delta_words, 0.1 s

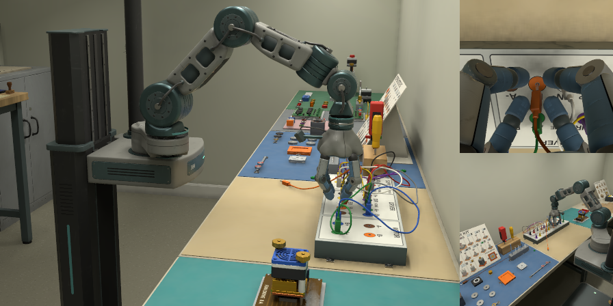R 267 441 1369, 0 100 0, 84 0 55, 30, tips 0 -24 158, 23 0 157, 0 25 158, -25 0 158. Base. Camera 525, 0 24 97, 100 -1 0

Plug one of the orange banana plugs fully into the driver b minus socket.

R right 9 up 10 near 1 tipaway 0 open 1t500500500i499500500m500501501r502500500 B500500500
